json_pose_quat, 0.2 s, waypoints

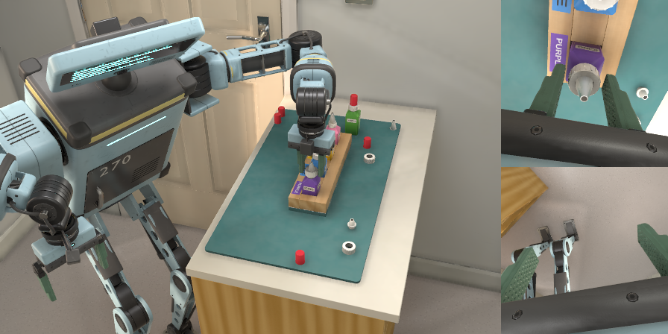R 384 -314 194, 0 0 -100, 0 -100 0, 110. L 427 341 125, 0 1 -100, 91 41 0, 42. Base. Camera 1263 -571 1074, -61 51 -60, 68 73 -6
{"right": {"position": [0.384, -0.314, 0.194], "rotation": [0.000, 1.000, 0.000, 0.002], "gripper": 0.110}, "left": {"position": [0.427, 0.341, 0.125], "rotation": [0.004, -0.545, -0.839, -0.002], "gripper": 0.042}, "base": [0.000, 0.000, 0.000]}

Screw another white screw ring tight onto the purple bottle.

{"right": {"position": [0.385, -0.314, 0.194]}, "left": {"rotation": [0.004, -0.559, -0.829, -0.002], "gripper": 0.029}}
